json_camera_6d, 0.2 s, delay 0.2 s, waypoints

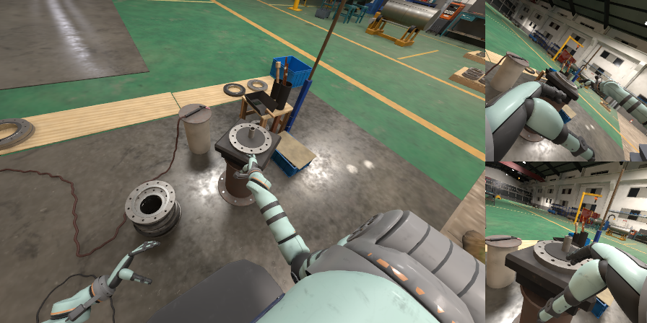R 4 13 771, -49 7 87, 43 -84 32, 81, tips 13 -10 103, 18 89 104, 3 90 105. L -280 312 502, 98 3 19, 8 82 -57, 81, tips 13 10 103, 18 -89 104, 3 -89 105. Camera 1289, 12 -60 -79
{"right": {"position": [0.004, 0.013, 0.771], "rotation": [-0.754, -0.533, -0.383, 0.434, -0.842, 0.320], "gripper": 0.081, "thumb": [0.013, -0.010, 0.103], "index": [0.018, 0.089, 0.104], "middle": [0.003, 0.090, 0.105]}, "left": {"position": [-0.280, 0.312, 0.502], "rotation": [0.175, -0.577, -0.798, 0.082, 0.816, -0.572], "gripper": 0.081, "thumb": [0.013, 0.010, 0.103], "index": [0.018, -0.089, 0.104], "middle": [0.003, -0.089, 0.105]}}

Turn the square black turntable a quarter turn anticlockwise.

{"right": {"position": [0.000, 0.037, 0.803], "rotation": [-0.746, -0.529, -0.404, 0.430, -0.846, 0.314], "gripper": 0.081, "thumb": [0.013, -0.010, 0.103], "index": [0.018, 0.089, 0.104], "middle": [0.003, 0.090, 0.105]}, "left": {"position": [-0.284, 0.335, 0.533], "rotation": [0.177, -0.566, -0.805, 0.081, 0.824, -0.561], "gripper": 0.081, "thumb": [0.013, 0.010, 0.103], "index": [0.018, -0.089, 0.104], "middle": [0.003, -0.089, 0.105]}}
